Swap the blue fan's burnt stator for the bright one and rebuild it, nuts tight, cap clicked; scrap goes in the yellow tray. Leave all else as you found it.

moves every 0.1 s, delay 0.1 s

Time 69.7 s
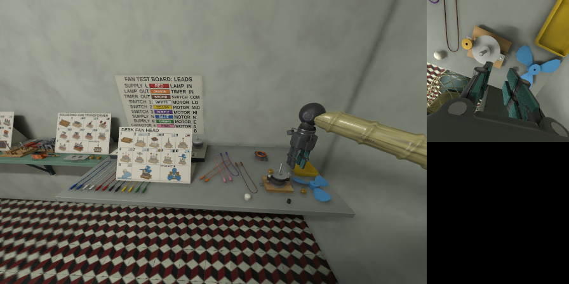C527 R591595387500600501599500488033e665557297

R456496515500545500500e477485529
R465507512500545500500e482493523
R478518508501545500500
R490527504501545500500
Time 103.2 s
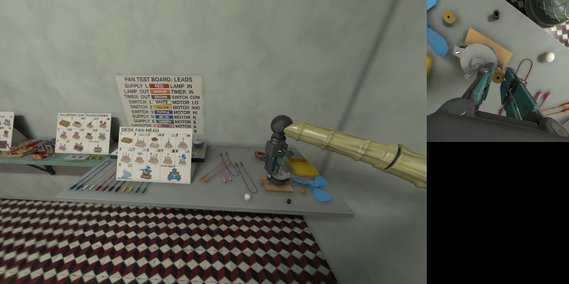C527 R574612393500600501407500464023e659567310

R500499499500482500500
hold
R499499500500500499500
hold
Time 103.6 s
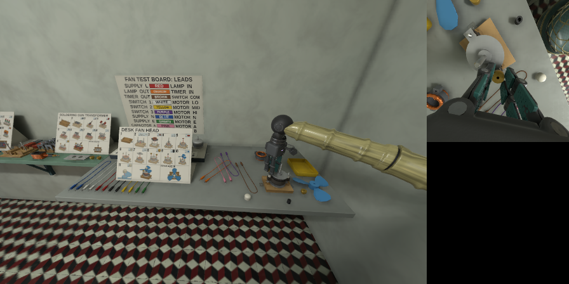C527 R574611393499600501419500442023e659567310

hold
R500494499
R500488499
R499485494500504500500
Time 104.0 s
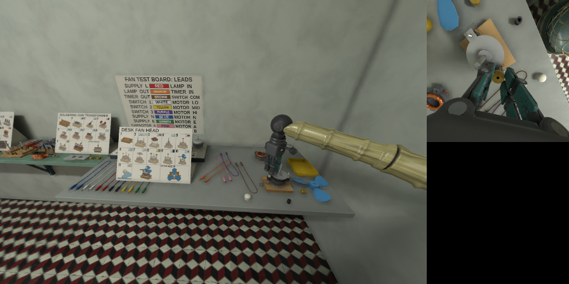C527 R574610393500600501419500442023e658566310

R498487486500509500500
R497497474500515500500
R495509463500522500500
R495523459500526500500e515509480
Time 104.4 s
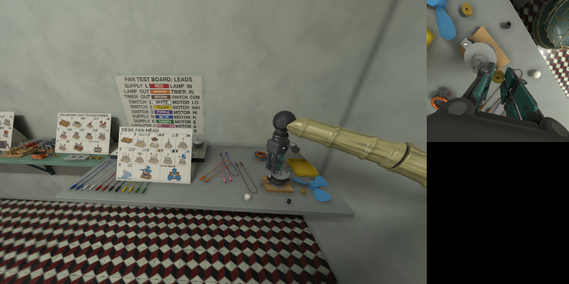C527 R573607385500600501410501456023e662565305

R495533461499526501500e515516481
R496539470499523501500
R498539481499518500500
R499534490499511500500
